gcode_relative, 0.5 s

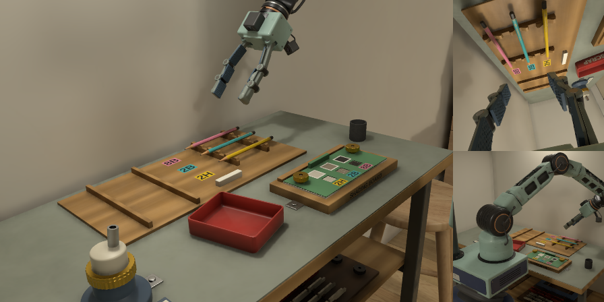R 617 -7 132, 0 71 -71, -100 1 1, 70. Base. Camera -62 663 396, 67 -63 -39, -70 -71 -6

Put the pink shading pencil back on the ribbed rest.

M2
